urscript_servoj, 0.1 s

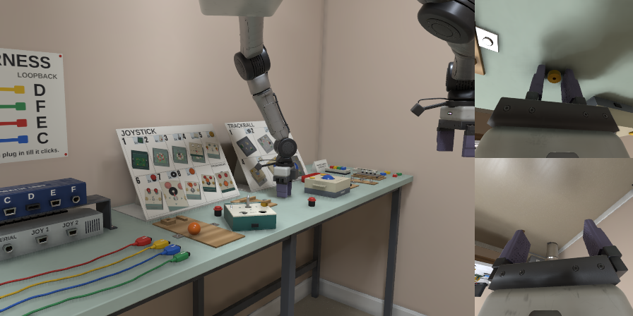R joints 59 -6 -88 50 62 -74 60, 537 87 247, 0 0 -100, 0 100 0, 94. L joints 4 57 -64 57 82 -25 -37, 200 577 17, 1 0 -100, 51 86 0, 31. Torso joints 736. Base. Camera -45 -825 362, 5 99 -15, 100 -5 1
servoj([1.0221, -0.1012, -1.5372, 0.8775, 1.0831, -1.2990, 1.0389]) # right
rq_move(0) # right
servoj([0.0667, 0.9916, -1.1229, 0.9921, 1.4333, -0.4340, -0.6497]) # left
rq_move(172) # left
set_torso([0.736])
set_base([0.000, 0.000, 0.0000])

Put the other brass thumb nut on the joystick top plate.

servoj([0.0673, 0.9821, -1.1204, 0.9757, 1.4400, -0.4331, -0.6638]) # left
rq_move(218) # left
set_base([0.000, 0.000, 0.0004])
